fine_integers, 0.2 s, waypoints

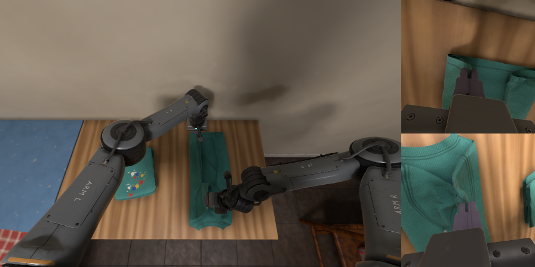R 229 -31 104, -1 43 -90, 0 90 43, 3. L 570 19 55, 5 3 -100, 0 -100 -3, 4. Base. Head 0 66. Camera 220 0 816, 41 0 -91, 0 -100 0
22899,-3128,10415,-2,-30517,-6965,273,56985,1927,5454,-31148,-37,-858,402,0,0,0,-3,11502

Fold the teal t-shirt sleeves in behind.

22898,-6128,6415,-12,-29975,-9060,38,56984,427,3954,-31108,-43,-878,0,8,11,-3,-107,11492
